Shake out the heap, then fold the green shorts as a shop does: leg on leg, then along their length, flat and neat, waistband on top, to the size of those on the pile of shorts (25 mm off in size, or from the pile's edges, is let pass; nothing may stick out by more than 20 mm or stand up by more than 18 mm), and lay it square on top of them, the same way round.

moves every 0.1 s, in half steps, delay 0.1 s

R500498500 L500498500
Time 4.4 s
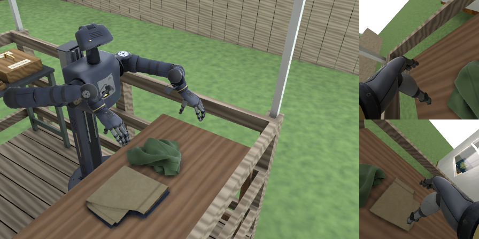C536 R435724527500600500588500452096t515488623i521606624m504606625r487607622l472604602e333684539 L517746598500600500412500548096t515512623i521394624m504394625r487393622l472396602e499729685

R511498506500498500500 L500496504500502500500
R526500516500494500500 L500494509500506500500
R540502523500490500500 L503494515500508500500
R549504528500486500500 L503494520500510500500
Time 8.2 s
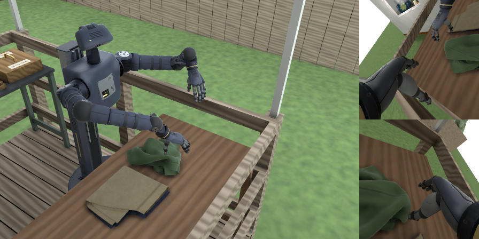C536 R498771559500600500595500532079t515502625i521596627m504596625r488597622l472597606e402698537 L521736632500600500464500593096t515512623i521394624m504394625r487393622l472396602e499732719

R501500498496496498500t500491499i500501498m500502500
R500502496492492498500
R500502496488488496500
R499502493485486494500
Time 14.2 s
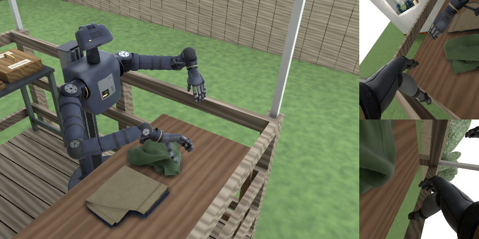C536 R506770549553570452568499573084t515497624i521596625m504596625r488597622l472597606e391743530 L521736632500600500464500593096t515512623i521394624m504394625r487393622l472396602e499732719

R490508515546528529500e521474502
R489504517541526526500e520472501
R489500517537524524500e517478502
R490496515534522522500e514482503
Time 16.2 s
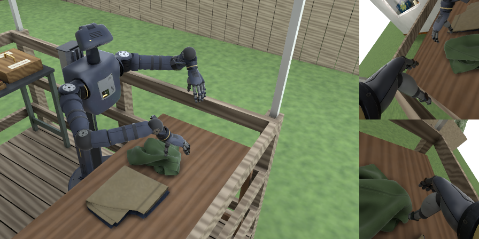C536 R499777559500600500595500532084t515497624i521596625m504596625r488597622l472597606e399735532 L521736632500600500464500593096t515512623i521394624m504394625r487393622l472396602e499732719

R498550499
R498550499500504500500e493516501
R499550497498504499500
R499546497498504499500
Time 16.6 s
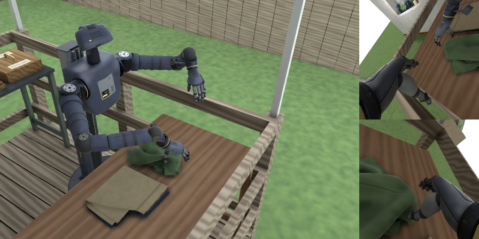C536 R499788558500600500596500529084t515497624i521596625m504596625r488597622l472597606e398739532 L521736632500600500464500593096t515512623i521394624m504394625r487393622l472396602e499732719

R498542499500504500500
R498532499
R498526499500502500500
hold
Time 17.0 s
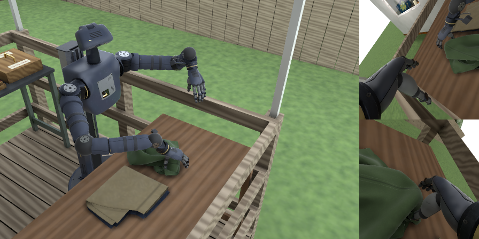C536 R498797558500600500596500527084t515497624i521596625m504596625r488597622l472597606e398743533 L521736632500600500464500593096t515512623i521394624m504394625r487393622l472396602e499732719

R500504500
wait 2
Rt500503500i500497500m500497500r500497500l500498501
Rt500509501i500495501m500498500r500493500l500495502
Rt500502500i500498500m500498500r500498500l500499501
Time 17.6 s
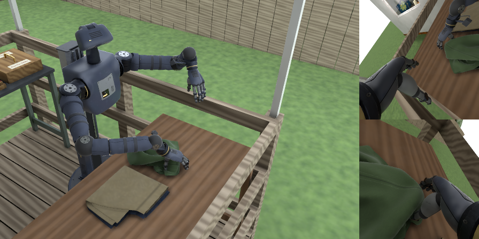C536 R498798558500600500597500526082t515498624i521595625m504595625r488596622l472596607e398743533 L521736632500600500464500593096t515512623i521394624m504394625r487393622l472396602e499732719

Rt500501500
Rt500502500i501498500m500496500r500499500l501499500
Rt501511501i500496501m500497500r500495500l500496501
Rt500503500i500498500r500497500l500499500
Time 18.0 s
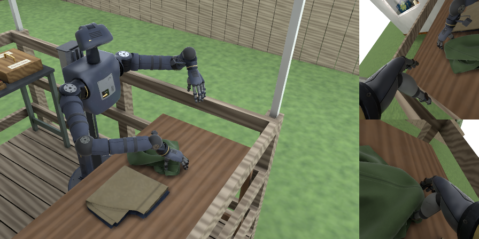C536 R498798558500600500596500526077t515501624i521592626m504592625r488593622l473592608e398743533 L521736632500600500464500593096t515512623i521394624m504394625r487393622l472396602e499732719

Rt501513500i500494500m500497500r500495500l499499500
Rt500500499i500500499m500497500r500498500l499502499
Rt500505500i500499500r500496500l499500500
Rt501517499i500492500m500493500r500495500l499498499
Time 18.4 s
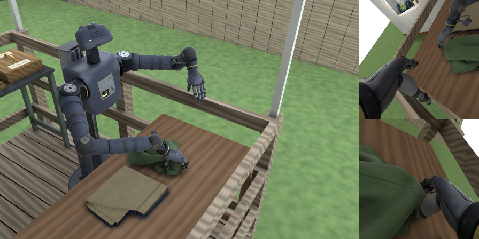C536 R498798558500600500596500526067t515507624i521589625m504589625r488588622l473586610e398743533 L521736632500600500464500593096t515512623i521394624m504394625r487393622l472396602e499732719

Rt500503500i500499500m500499500r500496500l500499499
Rt501516499i500491500m500495500r500496500l500498499
Rt500492500i500501500m500499500r500501500l500503499
Rt500496500i500497500m500496500r500499500l499500500
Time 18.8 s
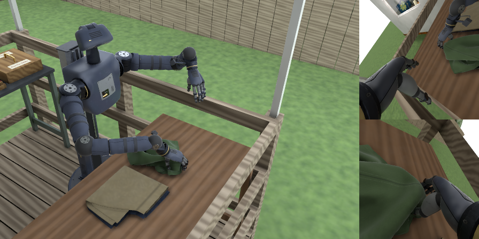C536 R498798558500600500596500526050t515518624i521582626m504584625r488583622l473584609e398743533 L521736632500600500464500593096t515512623i521394624m504394625r487393622l472396602e499732719

Rt500493500r500499500l500499500
Rt500501500i500496500m500496500r500496500l500496500
Rt500509499m500498499r500494500l500495500
Rt502526495i500488498m500494498l500496500
Rt503540488i500480496m500489498r500495500l500496500
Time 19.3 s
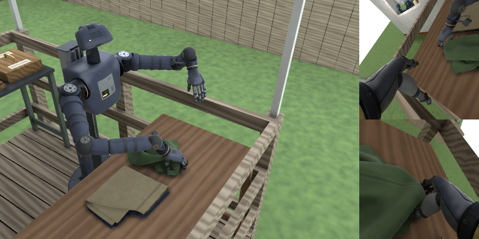C536 R498798558500600500596500526048t515517624i521579626m504580625r488579622l472581609e398743533 L521736632500600500464500593096t515512623i521394624m504394625r487393622l472396602e499732719

Ri500481496m500489498r500495500l500495500
Rt501516495m500491499r500492500l500492500
Rt500500502i500496500m500495500r500492500l500492500
Rt499493504i500499501m500498501r500496500l500496500
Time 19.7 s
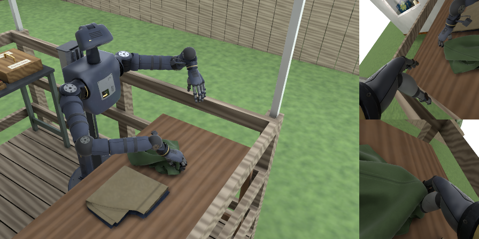C536 R498798558500600500596500526003t517548616i521563623m504568623r488572622l472573609e398743533 L521736632500600500464500593096t515512623i521394624m504394625r487393622l472396602e499732719

Rt499483506i500505502m500503502r500501500l500501500
Rt498477506i500509502m500505502r500504500l500504500
Rt499479504i500509501r500504500
Rt499486502
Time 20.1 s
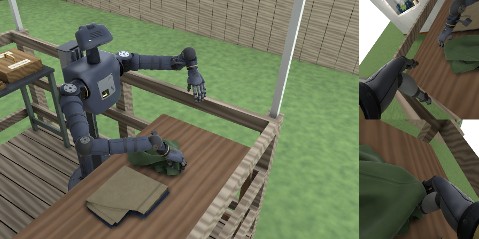C536 R498798558500600500597500526026t515529623i521569625m504571625r488571622l472573609e398743533 L521736632500600500464500593096t515512623i521394624m504394625r487393622l472396602e499732719

Rt500491501
hold
Rt500501500i500497500m500497500r500497500l500498500
Rt501514498i500494499m500496499r500494500l500495500
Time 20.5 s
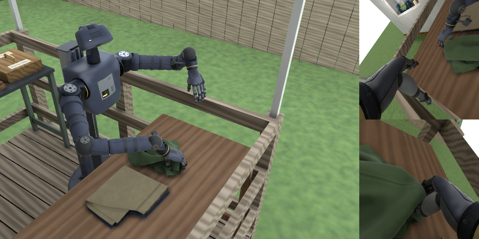C536 R498798558500600500597500526038t515519625i521572625m504572625r488573622l472574609e398743533 L521736632500600500464500593096t515512623i521394624m504394625r487393622l472396602e499732719

Rt503529492i499487497m500493498
Rt504538486i499482495m500490497r500496500l501496500
Rt504532486i499483495m500490497r500496500l501496500
Rt502517493m500492498r500495500l500495500
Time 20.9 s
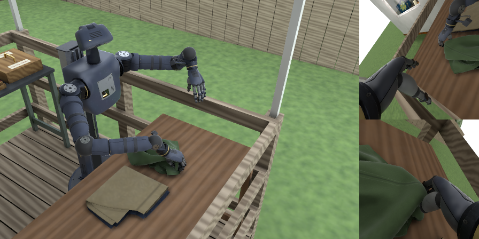C536 R498798558500600500596500526000t517547617i520562623m504562623r488566622l473568609e398743533 L521736632500600500464500593096t515512623i521394624m504394625r487393622l472396602e499732719

Ri500487496m500494499r500495500l500495500
Rm500494499r500495500l500495500
Rt502516492i500484495m500493498r500496500l500496500
Rt502519490i499482494m500491497r500496500l500496500
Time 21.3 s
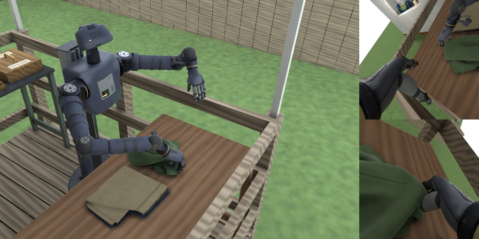C536 R498798558500600500596500526000t517548618i521562624m504560624r488560622l472562609e398743533 L521736632500600500464500593096t515512623i521394624m504394625r487393622l472396602e499732719

Rt503521489i499480493m501491497
Rt503523486i499479491m501490496r500498500l500498500
Rt504525485i500477491m501490496r500498500l500498500
Rm501489496r500498500l500498500
hold
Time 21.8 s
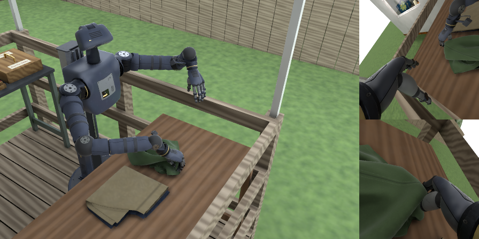C536 R498798558500600500596500526000t518548619i522562625m504558624r488556622l472558609e398743533 L521736632500600500464500593096t515512623i521394624m504394625r487393622l472396602e499732719

Rt502526484i498476490m500489495r500498500l500498500
Rr500498500l500498500
Rt502526484i495475490
Rm501492497r500498500l500498500
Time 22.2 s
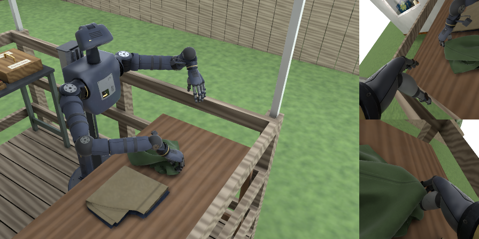C536 R498798558500600500597500526000t519551618i528560626m503553623r488554622l472556609e398743533 L521736632500600500464500593096t515512623i521394624m504394625r487393622l472396602e499732719

Rt502525485
Rt502525484m501492497r500498500l500498500
Rt502526484i492475489
hold
Rm501492496r500499500l501499500
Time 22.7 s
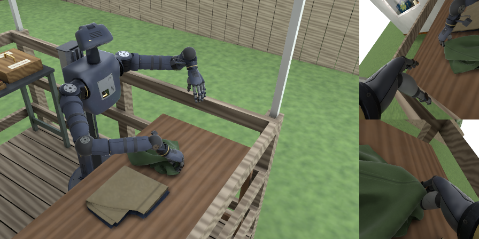C536 R498798558500600500596500526000t517552619i522563626m503552624r488552622l472554609e398743533 L521736632500600500464500593096t515512623i521394624m504394625r487393622l472396602e499732719

Ri498471488
Rt503526483
Ri499470487
Rt503526483m502491496r500499500l500499500
R500494500 L500494500e500490504
R500486500e498486499 L500486500e501484503
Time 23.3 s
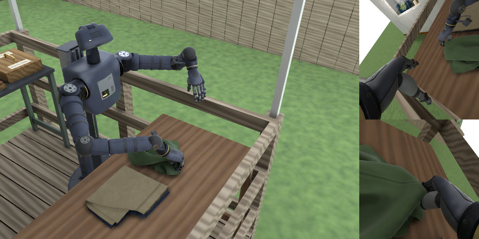C536 R498798558500600500596500526000t519552619i523563627m503551624r488551622l473553609e398743533 L521736632500600500464500593096t515512623i521394624m504394625r487393622l472396602e499731720

R500478500t502527483e498478499 L500478500e500480500
R499470502e500472500 L499472502e500474500
R499462502m501492495e500466500 L499462502e500464500
R500452500i496469487r500499500e498460499 L500454500e501458498
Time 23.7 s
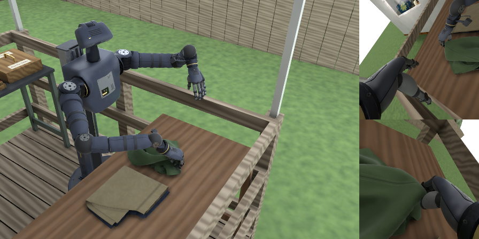C536 R498793558500600500596500526000t519552619i523563627m503551624r488550622l473552609e398737533 L521731632500600500464500593096t515512623i521394624m504394625r487393622l472396602e499725720

R498448499e498458499 L500450500e500456496
R498448499e498456499 L498450499e500456496
R500452500t502527482l500499500e500456500 L498452499e501456498
R502458501e500460500 L500458500e500460500
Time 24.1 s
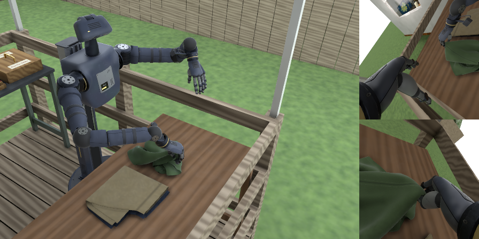C536 R498782558500600500596500526000t519552620i523564627m503550623r488550622l473552609e398727533 L521720632500600500464500593096t515512623i521394624m504394625r487393622l472396602e499715719

R500460500e500462500 L501460503e500462500
R500460500e500462500 L499460502e500462500
R500460500e500464500 L500462500e500462500
R500460500e500466500 L500462500e501464498
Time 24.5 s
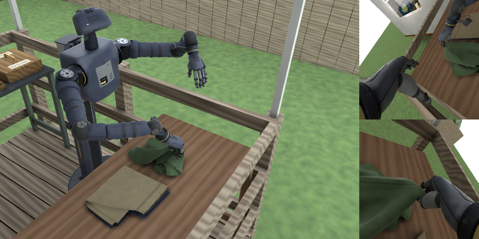C536 R498774558500600500596500526000t519552619i523564627m503550623r488549622l473551609e398718533 L521712632500600500464500593096t515512623i521394624m504394625r487393622l472396602e499707719

R500462500e500468500 L500464500e501468498
R500466500e500468500 L500466500e500470500
R500466500e500468500 L500466500e500468500
R500464500e500468500 L500466500e500468500
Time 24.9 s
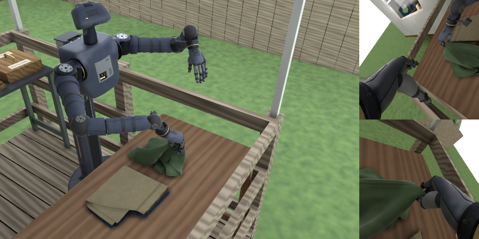C536 R498767558500600500596500526000t519552619i523564627m503550623r488549622l473551609e398711532 L521705632500600500464500593096t515512623i521394624m504394625r487393622l472396602e499699719

R500466500e499470502 L497466501e500470500
R500460500e499464502 L497462501e500464500
R499454502e500458500 L500456500e500458500
R499456502e498460499 L500456500e500458500
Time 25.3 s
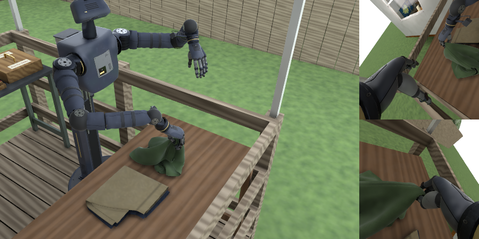C536 R498759558500600500596500526000t519552619i523564627m503550623r488549622l473551609e398703533 L521697632500600500464500593096t515512623i521394624m504394625r487393622l472396602e499691719

R498460499e500464500 L499460502e500462500
R500462500e500464500 L500462500e500464500
R500462500e500464500 L500464500e500466500
R500460500e500464500 L500462500e501464498
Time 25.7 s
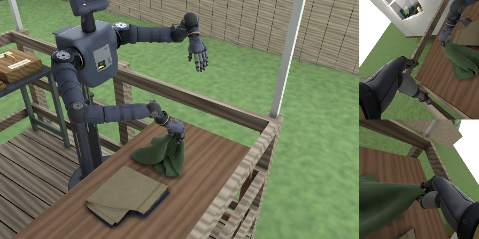C536 R498751558500600500597500526000t519552619i523564627m503550623r488549622l473551609e398695533 L521688632500600500464500593096t515512623i521394624m504394625r487393622l472396602e499683719

R500462500e500466500 L499462502e500466500
R500466500e500468500 L499466502e500468500
R499464502e500470500 L500466500e500468500
R500466500e499470502 L500468500e501470498
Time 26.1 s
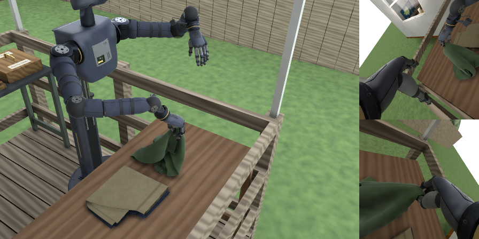C536 R498743558500600500597500526000t519552619i523564627m503550623r488549622l473551609e398688532 L521681632500600500464500593096t515512623i521394624m504394625r487393622l472396602e499676719

R500462500e499464502 L498462499e501464498
R500456500e500458500 L498458499e500460500
R499456502e500460500 L499458502e500460500
R497466501e499466502 L499466502e499466502
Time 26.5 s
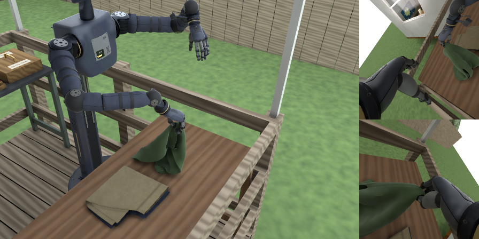C536 R498735558500600500596500526000t519552619i523564627m503550623r488549622l473551609e398679533 L521673632500600500464500593096t515512623i521394624m504394625r487393622l472396602e499668719

R500474500e499472502 L499476502e498472504
R500484500e500484500 L500486500e497484501
L500494500
R500496500
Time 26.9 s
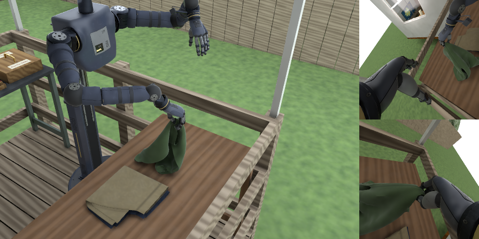C536 R498731558500600500596500526000t519552619i523564627m503550623r488549622l473551609e398675533 L521669632500600500464500593096t515512623i521394624m504394625r487393622l472396602e499664720

hold
hold
hold
hold
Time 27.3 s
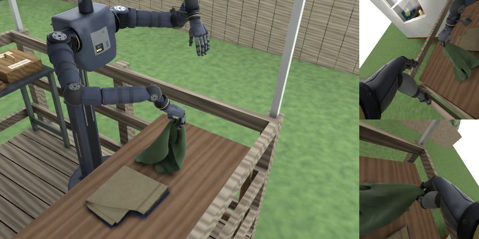C536 R498731558500600500597500526000t519552619i523564627m503550623r488549622l473551609e398675533 L521669632500600500464500593096t515512623i521394624m504394625r487393622l472396602e499664720

hold
hold
hold
hold
hold
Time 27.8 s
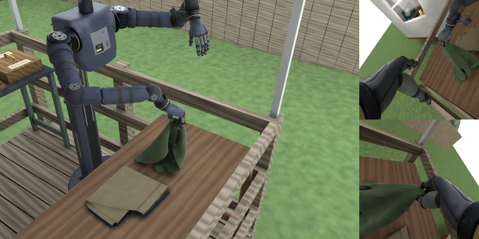C536 R498731558500600500596500526000t519552619i523564627m503550623r488549622l473551609e398675533 L521669632500600500464500593096t515512623i521394624m504394625r487393622l472396602e499664720

hold
hold
R496484503500498500500 L500500500498500504500
R492470507500494500500 L501504498496498507500
R490462511500490500500 L501508498494498511500
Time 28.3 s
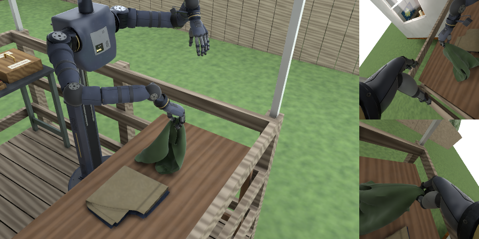C536 R498728559500600500596500528000t519552619i523564627m503550623r488549622l473551609e397674532 L521670631497600498463501593096t515512623i521394624m504394625r487393622l472396602e499665720

R489458512500488500500 L501508498494498512500
R489452512500488500500 L501510498493496514500
R488450514502488501500 L500512496492496516500
R487446516502486501500 L502514496490496515500
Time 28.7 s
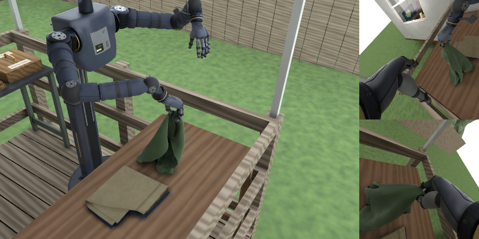C536 R495719561500600500593500537000t519552619i523564627m503550623r488549622l473551609e396671531 L521672630487599493461502592096t515512623i521394624m504394625r487393622l472396602e498668720

R485442517500484500500 L502514496489496517500
R482442518500482500500 L502514496488496519500
R484438519502482501500e500472496 L500518496489496521500
R481438519502482501500 L501520494489496521500
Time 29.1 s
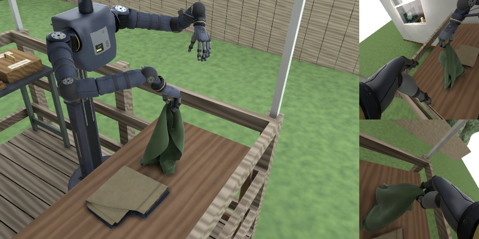C536 R492707565500600500588500548000t519552619i523564627m503549623r488549622l473551609e396666530 L521676629473595484458504591096t515512623i521394624m504394625r487393622l472396602e497672722

R481438519500480500500 L501520494486496522500
R481438519500480500500 L501520494486494522500
R478438520502480501500 L503522495488494523500
R478438520502478501500 L501522494487494525500
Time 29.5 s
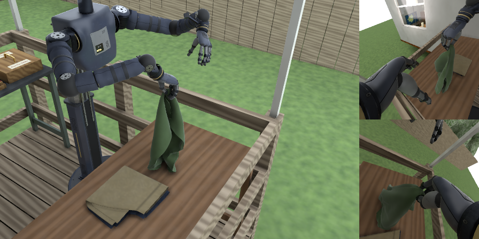C536 R487694569501600500579500561000t519552619i523564627m503549622r488549622l473551609e396661529 L521681627459587474454505588096t515512623i521394624m504394625r487393622l472396602e496678723

R478442520500478500500m501494497 L501522494484494526500
R478444520500478500500 L501524494485496524500
R476448519501476503500 L501524494485496524500
R476450519501472503500 L499524493485494524500
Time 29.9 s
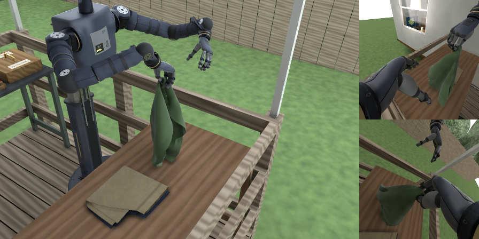C536 R482683573500600500567500574000t519552619i523564627m504548622r488549622l473551609e397658530 L521686625444574463449505586096t515512623i521394624m504394625r487393622l472396602e493685723

R476452519500472500500m501494497e510482503 L499526493485494524500
R477454518500472500500e507480504 L499524493485494524500
R477456518502472501500e509482505 L499524493487494525500
R477458518502472501500 L501522494487494525500
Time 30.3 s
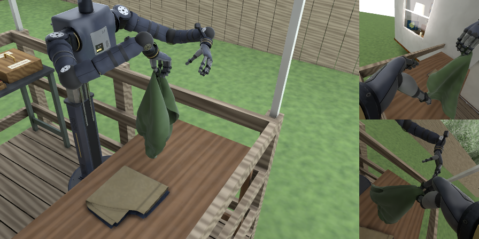C536 R477673577501600500550500587000t520552619i523564627m504548622r488549622l473551609e399654531 L520691623434558453445505583096t515512623i521394624m504394625r487393622l472396602e490692723

R478460516500474500500i496468486 L501522494488496523500
R479464514499476502500 L499520493487496520500
R481468515501476503500 L498520495487496520500
R481470515502476501500 L498520495490496520500
